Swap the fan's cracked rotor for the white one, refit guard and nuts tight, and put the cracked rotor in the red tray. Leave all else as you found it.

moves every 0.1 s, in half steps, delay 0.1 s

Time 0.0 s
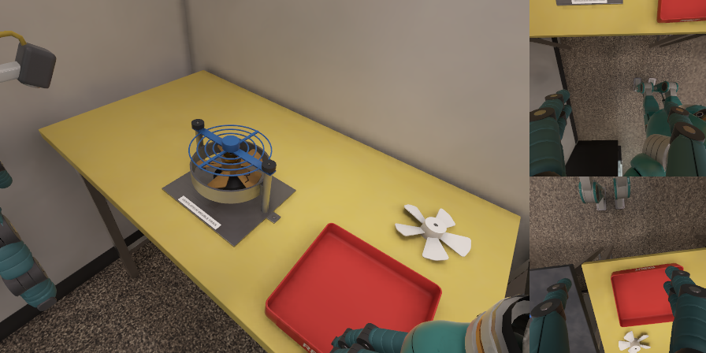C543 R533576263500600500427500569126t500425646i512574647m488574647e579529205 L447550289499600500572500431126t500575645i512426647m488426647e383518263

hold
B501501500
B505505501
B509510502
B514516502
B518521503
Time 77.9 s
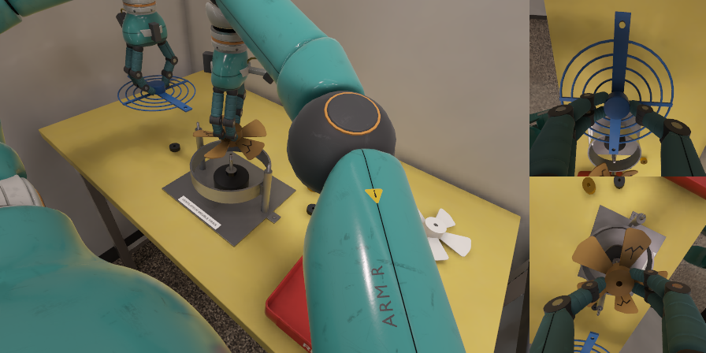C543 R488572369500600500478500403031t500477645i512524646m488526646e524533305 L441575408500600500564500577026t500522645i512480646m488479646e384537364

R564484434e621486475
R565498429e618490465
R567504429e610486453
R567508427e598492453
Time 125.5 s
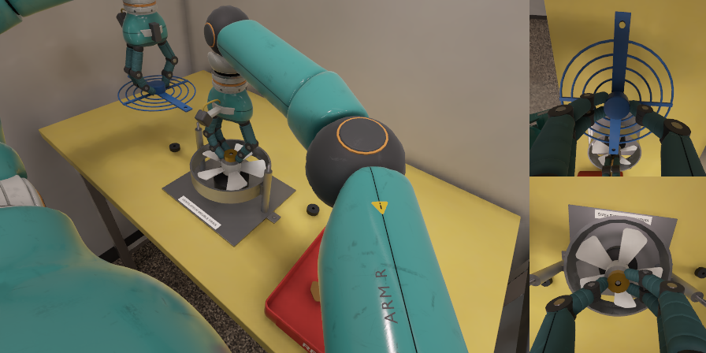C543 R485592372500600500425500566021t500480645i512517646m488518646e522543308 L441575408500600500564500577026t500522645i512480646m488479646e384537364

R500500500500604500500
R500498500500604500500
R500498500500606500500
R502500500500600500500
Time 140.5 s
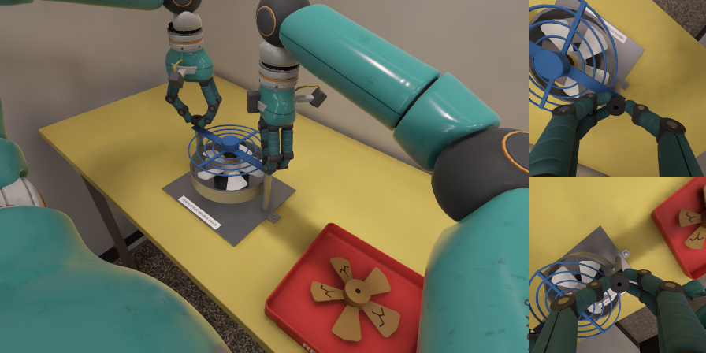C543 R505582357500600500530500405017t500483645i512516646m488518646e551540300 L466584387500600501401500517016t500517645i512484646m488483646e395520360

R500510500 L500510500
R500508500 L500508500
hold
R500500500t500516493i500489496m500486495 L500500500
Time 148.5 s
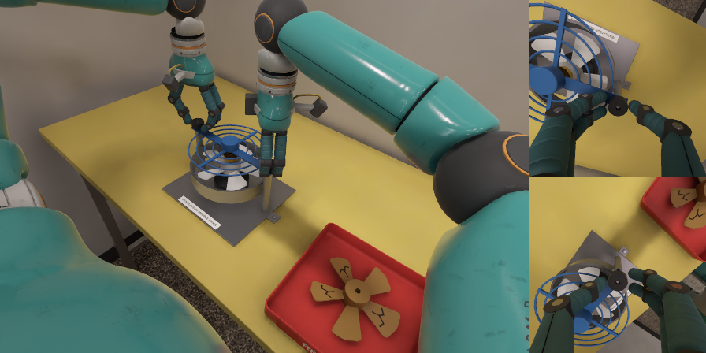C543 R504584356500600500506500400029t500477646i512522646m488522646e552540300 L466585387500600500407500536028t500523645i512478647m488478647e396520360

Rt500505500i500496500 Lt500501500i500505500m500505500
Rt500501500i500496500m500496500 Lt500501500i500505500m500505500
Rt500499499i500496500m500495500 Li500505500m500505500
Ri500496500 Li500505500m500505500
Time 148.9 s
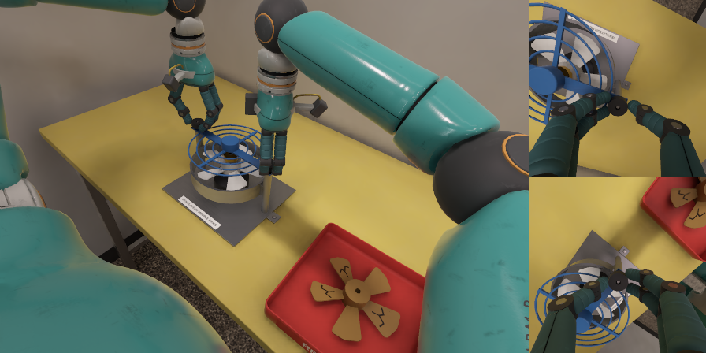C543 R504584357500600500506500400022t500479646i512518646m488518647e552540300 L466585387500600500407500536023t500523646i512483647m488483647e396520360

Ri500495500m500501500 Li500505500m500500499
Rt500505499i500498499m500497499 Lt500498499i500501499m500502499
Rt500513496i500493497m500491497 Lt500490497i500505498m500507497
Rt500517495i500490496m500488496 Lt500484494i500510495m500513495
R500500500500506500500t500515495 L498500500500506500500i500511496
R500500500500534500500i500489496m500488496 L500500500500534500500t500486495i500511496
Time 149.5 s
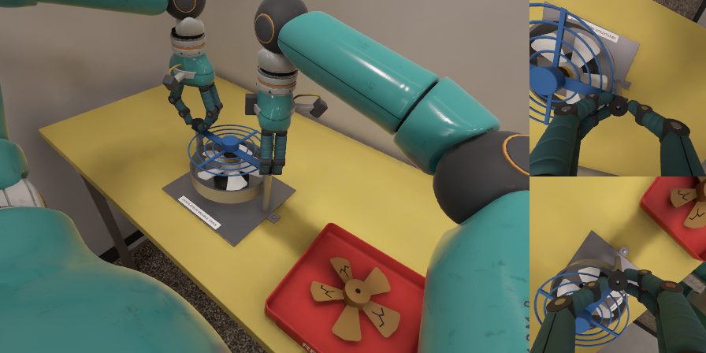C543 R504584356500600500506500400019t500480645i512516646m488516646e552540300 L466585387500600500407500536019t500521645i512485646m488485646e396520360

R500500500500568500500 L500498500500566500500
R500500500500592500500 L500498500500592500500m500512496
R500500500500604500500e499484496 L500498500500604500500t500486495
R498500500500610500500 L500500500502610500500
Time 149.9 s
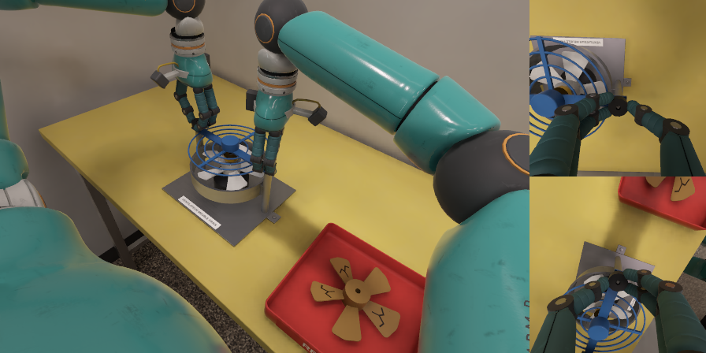C543 R504584357500600500462500407018t500481645i512515646m488516646e552540300 L466585387500600500432500573017t500521645i512487646m488485646e396522361

R498500500500610500500 L500500500502612500500t500485494i500511496m500513495e497512508
R498500500500610502500 L500498500500610502500t500484494
R500500500502610500500t500516494i500489496m500487495e501488496 L500498500500610502500t500482493i500512495m500514495
R498500500500610500500t500518492i500487495m500486494 L502498498502610500500t500481492i500513494m500515494
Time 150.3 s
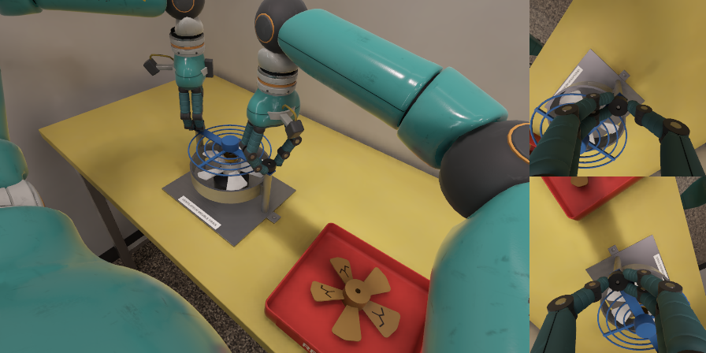C543 R504584357500600500403500476018t500480645i512515646m488515646e552536299 L466585387499600499519501598017t500521645i512487646m488486646e395524363

R498500500500610500500t500517493i500488495e497484495 L500500498500610498500t500480492i500514494m500516494
R498500500500610500500t500515494i500490496m500488495 L500500498500610500500
R498500500500610500500t500517493i500489495m500487495e495482495 L502498498502610500500
R498500500500610500500t500520492i500487495m500485494 L503498496502610500500
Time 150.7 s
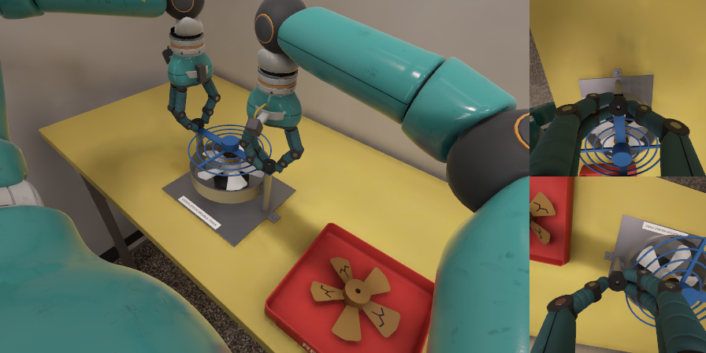C543 R504584357500600500417500555018t500480645i512514646m488515646e551532298 L466585387500600500585500552017t500521645i512487646m488486646e395526364

R498500500502610500500t500521491 L501498496500612500500
R498500500502610502500i500487495e497480493 L501500496500612500500
R498500500502612502500 L501500496500610500500
R498500500500610500500 L501498496500610500500e499510506
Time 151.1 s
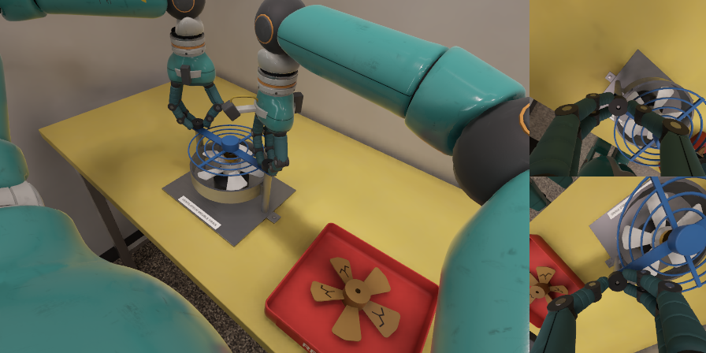C543 R504584356500600500475500597017t500480645i512514646m488515646e550530297 L466585387500600500598500482016t500520645i512487646m488486646e395526364

R498500500500610500500 L499500496500610502500
R498500500500610500500e489476492 L499500496500610500500
R498500500500610500500 L499500496500610500500
R498500502500610500500 L497500495500610500500
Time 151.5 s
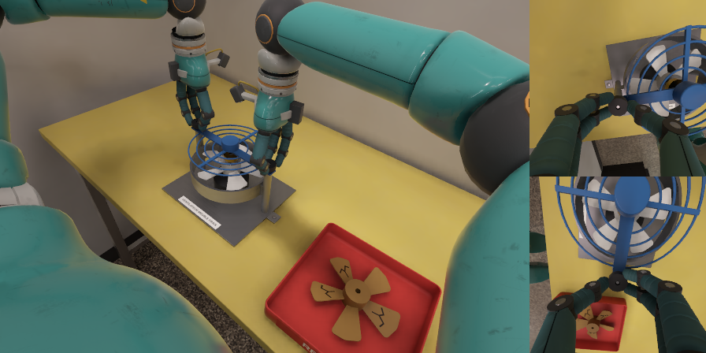C543 R504584356500600500564500577017t500481645i512515646m488515646e548524296 L467585387500600500543500410016t500520645i512486646m488486647e395528365

R498500502502610500500t500518492i500488495m500486494e489480494 L497500495500610502500
R498500502502610500500t500520492i500486495m500484494 L497500495500610502500
R498500502500610500500e485476490 L496500497500610500500
R498498502500610500500 L496500497500612500500m500517492
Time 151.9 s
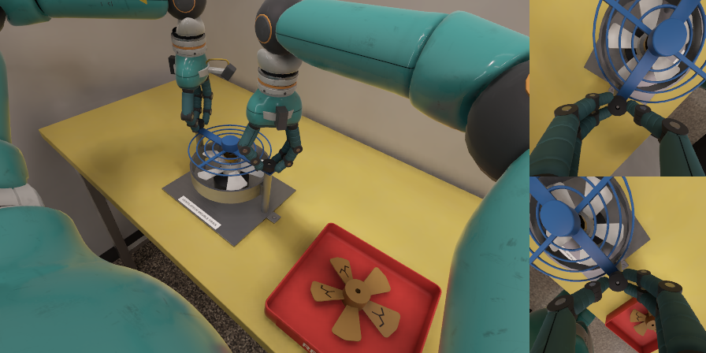C543 R504584356500600500599500515017t500481645i512515646m488515646e546521294 L467585387500600500472500404016t500519645i512486646m488485647e395528365

R500500502500602500500i500486494 L496500497500604502500
R500500502500564500500 L496500497500564502500
R500500500500522500500
L496500499500504500500
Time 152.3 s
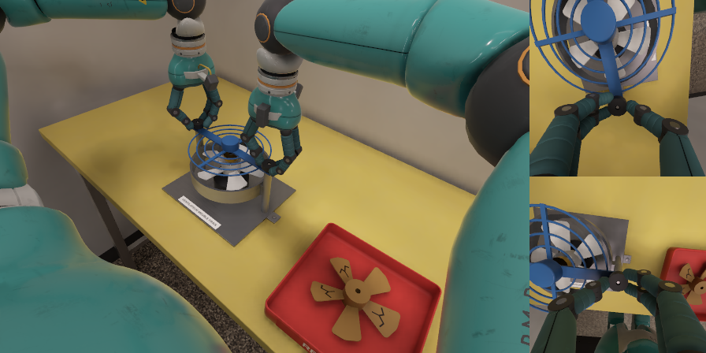C543 R504584356500600500586500449017t500481645i512515646m488516646e543517293 L467585387500600500417500444016t500519645i512486646m488485647e394529365

hold
Rt500513495i500489496m500488495
Ri500490496 L500500500500500500500
hold
hold
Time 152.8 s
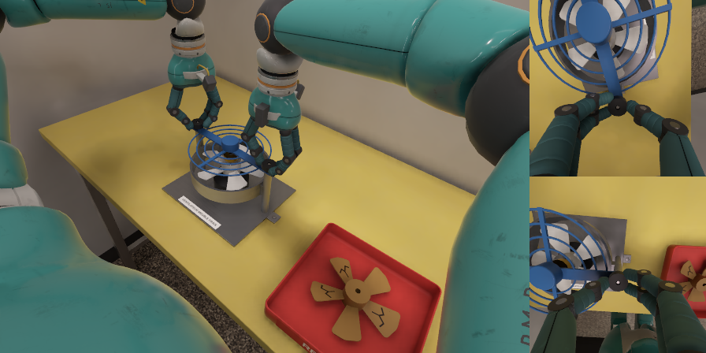C543 R504584356500600500585500447018t500481645i512515646m488516646e543517293 L467585387500600501416501446016t500519645i512486646m488485646e394529365

hold
R500500502500498500500t500511496i500491497m500490497 L498500500500496500500t500484494i500513495m500515494
R500500500500494500500t500505499i500496499m500496499 L498498500498490500500t500493498i500506498m500506498
R500500500502480500500t500499500i500501500m500501500 L498498502498478502500t500501500i500499500m500499500
R500500500500462500500t500498500i500502500m500502500 L498500502500462502500t500502500i500498500m500498500
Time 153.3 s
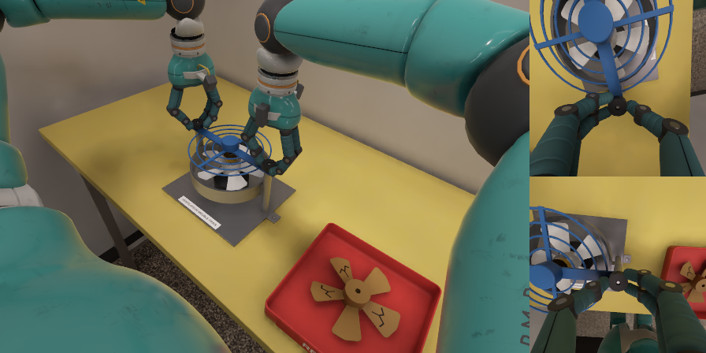C543 R504584356500600500587500451019t500480645i512516646m488516647e544518293 L467585387500600500419500441018t500520645i512486646m488484647e395529365

R500500500500434498500t500497500i500503500m500503500 L498500502500434500500t500503500i500497500m500498500
R500502500500410498500t500497500i500504500m500504500e509516507 L498500502500408500500t500504500i500497500m500497500
R500500500500398500500t500494500i500507500m500507500 L500500502500396500500t500506500i500491500m500491500
R500500500500396500500t500497500 L500500500500394498500t500504500i500491500m500492500
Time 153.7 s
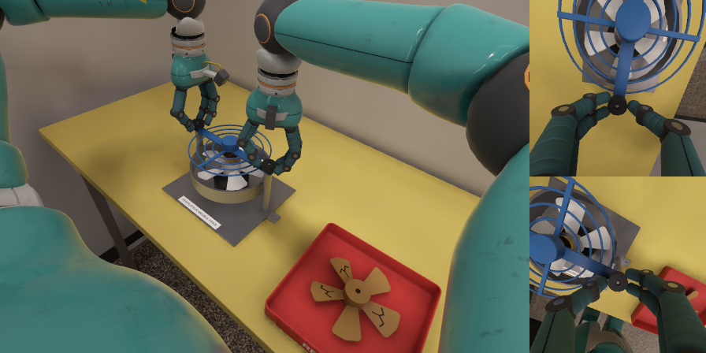C543 R504584356500600500600500504026t500476646i512520647m488520647e547521295 L466585387499600500462500408025t500524645i512482647m488481647e395528365

R500500500500396500500t500498500e509520509 L500500500500396498500t500501500i500494500m500495500
R500500500500396500500m500502500 L500500500498396500500
R498500500500396500500i500501500e507518507 L500500500498396500500
R500502500498396500500i500501500 L500500500500396500500
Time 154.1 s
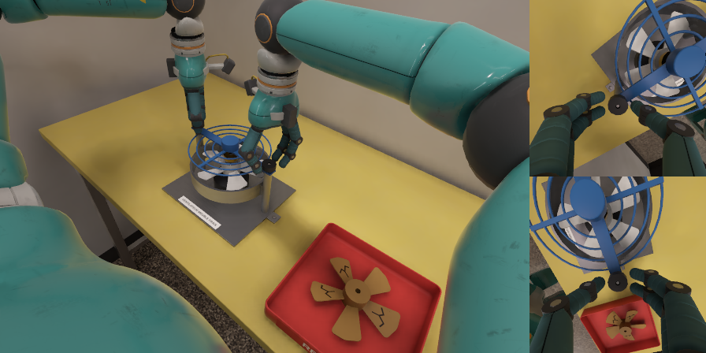C543 R504584356500600501574500567034t500474646i512525647m488525647e549525296 L466585387500600500530500405034t500526645i512475647m488475647e395527364

R500500500500396500500e505516507 L500500500500396500500e500500500
R500500500500396500500 L502500500500396500500t500501500
R500500500500396500500 L500500500500396500500
R500502500500396500500e503516507 L500500500500394498500
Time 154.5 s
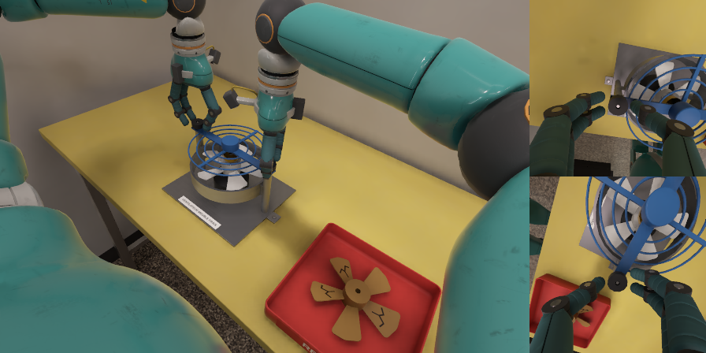C543 R504584356500600500494500600035t500474646i512525647m488525647e550530297 L466585387499600500593501463034t500526645i512475647m488475647e395526364

R500500500500396500500 L500500500500396498500
R500500500500394498500 L500500500498396500500
R500500500500396500500e501512504 L500500500498396500500
R500500500500396500500 L500500500500396500500
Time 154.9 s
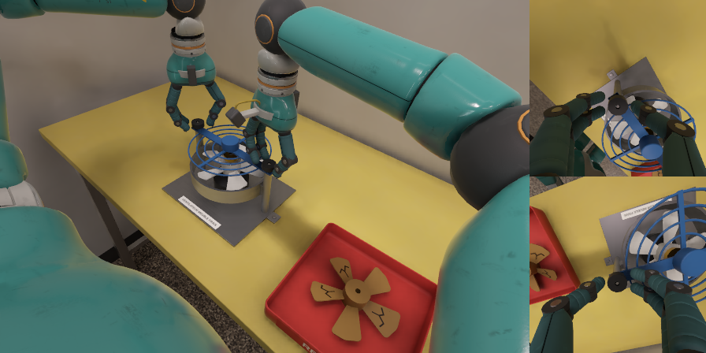C543 R504584356500600500425500566035t500474646i512525647m488525647e551533298 L466585387500600500591500541035t500527645i512475647m488475647e395525363

R500500500500398500500 L500500498500396500500
R500500500500396500500e501512504 L500500498500396500500
R500500500500396500500 L500500500500396500500
R500500500500396498500 L500500500498396498500e500496498
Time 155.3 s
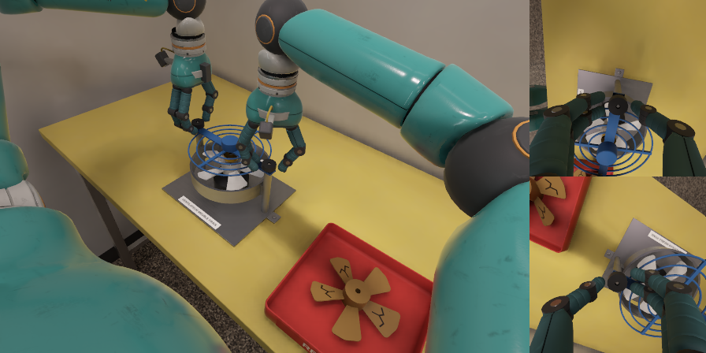C543 R504584356500600500400500493035t500473646i512525647m488525647e552536299 L466585387500600500535500594035t500527645i512475647m488475647e396522362

R500500500500396498500 L502500500498396498500
R500500500500396500500 L500500500500396500500
R500502500500396500500e499508504 L500500500500396500500
R500500500500396500500 L500500500500396500500
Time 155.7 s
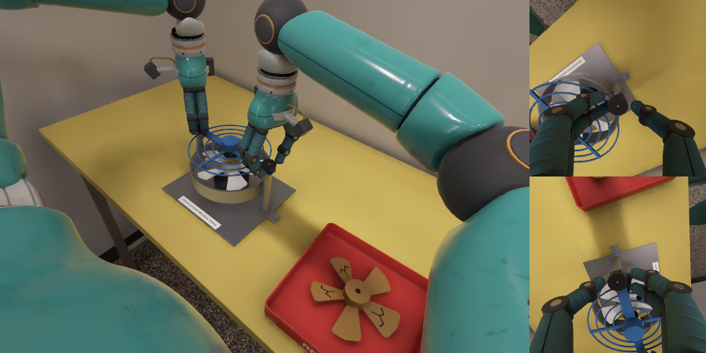C543 R504584356500600500435500424035t500474646i512525647m488525647e552539300 L466585387500600500458500591035t500527645i512475647m488475647e396520361

R498500500500396500500 L500500500498396500500e505488493
R500500500500404500500 L500500500498404500500
R502500500500440500500 L500500500500440500500
hold
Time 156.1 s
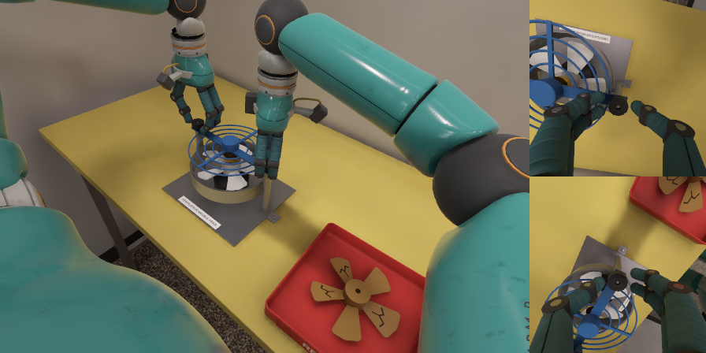C543 R504584356500600500501500400035t500474646i512525647m488525647e552541301 L466585387500600500408500540035t500527645i512475647m488475647e398517359

L500500500
L500500500500500500500
hold
L500500500
Rt500505500i500496500m500495500 Lt500496500i500505500m500505500
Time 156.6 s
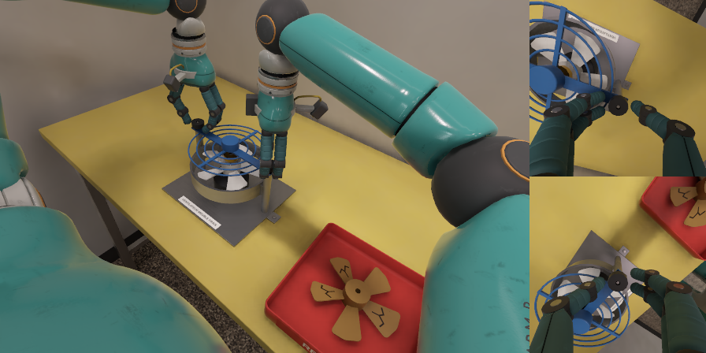C543 R504584356500600500505500400035t500474646i512525647m488525647e552541301 L466585387500600500407500536035t500527645i512475647m488475647e398517359

Ri500495500 Lm500506500
Rt500505500i500495500m500495500 Lt500495500i500505500
Rt500505500i500495500m500495500 Lt500496500i500505500m500506500
Rt500505500i500495500m500495500 Lt500496500i500505500m500506500
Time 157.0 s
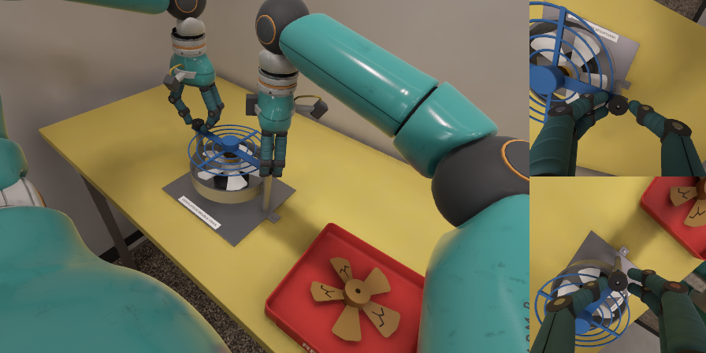C543 R504584356500600500505500400024t500479646i512520647m488520647e552541301 L466585387500600500407500536025t500522645i512480647m488481647e398517359

Rt500501500i500495500m500495500 Lt500501500i500505500m500506500
Ri500495500m500494500 Lt500501500i500505500m500501500
Rt500505498i500497499m500497499 Li500505500
Rt500514495i500493497m500492497 Li500506500
Rt500522491i500487495m500487494 Lt500496499i500503499m500505498
Rt500523490i500485494m500485493 Lt500489496i500508496m500511496
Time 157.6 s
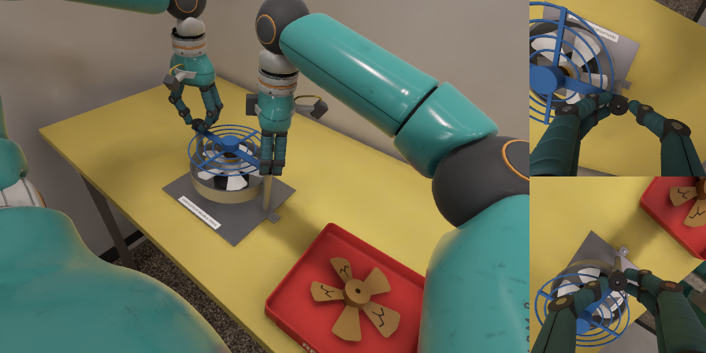C543 R504584357500600500505500400017t500482645i512516646m488515646e552541301 L466585387500600500407500536020t500522645i512486647m488484647e398517359

Ri500485494m500484493 Lt500482493i500513494m500515494
R498500498500506500500t500522490 L500500500500506500500m500514495
R498500498500534500500e498490500 L500498500500534500500t500486495i500511496m500512496
R500500500500568500500m500485494 L500498500500568500500
R500498500500592500500 L500500502500592500500
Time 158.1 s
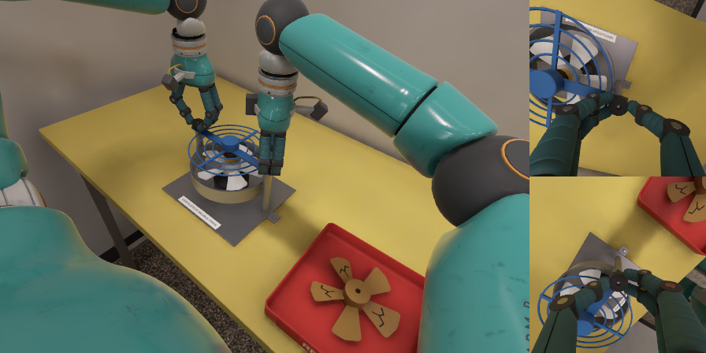C543 R504584357500600500487500401016t500482645i512516646m488515646e552540300 L466585387500600500415500553018t500521645i512486646m488485647e397518360

R498498498500604500500e498488498 L500498502502604500500
R498500498500608500500 L500498502502608500500t500485494i500512495m500513495
R498500500500610500500e496486497 L500500500502610500500t500483494i500514494m500515494
R498498500500610500500 L500500502502610500500t500481492i500515493m500516493
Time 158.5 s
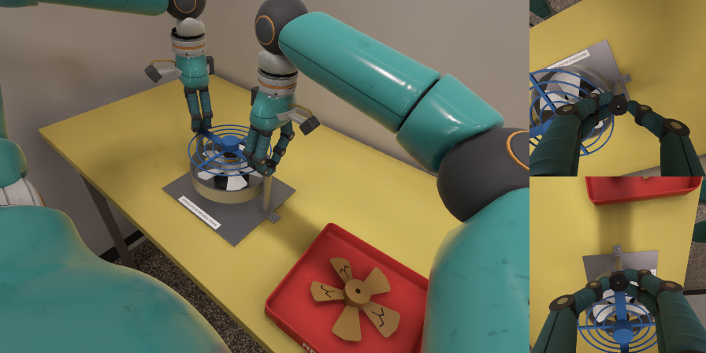C543 R504584357500600500421500439016t500482645i512516646m488515646e552538300 L466585387500600500477500597018t500521645i512486647m488485647e396522362

R498498500500610500500e497484495 L500498502500610500500t500480492i500516493m500517493
R498500500500610502500 L502498502500610500500
R498498500500612500500 L502498500502612500500
R498498500500610500500e497484495 L502500500502612500500
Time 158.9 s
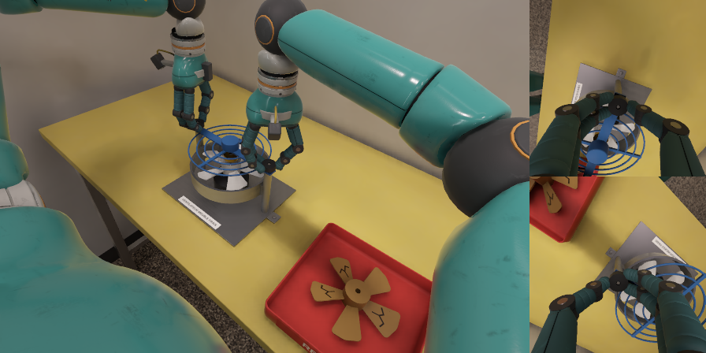C543 R505584356500600500402500518016t500482645i512516646m488515646e551535299 L466585387500600499557501582017t500520645i512487646m488485647e395524363

R498500500502610500500 L502500500502610500500
R498500502502610500500e497480493 L502498500500610500500
R498498502500610500500 L502498500500610500500e497512506
R498498502500610500500 L502500500500610498500
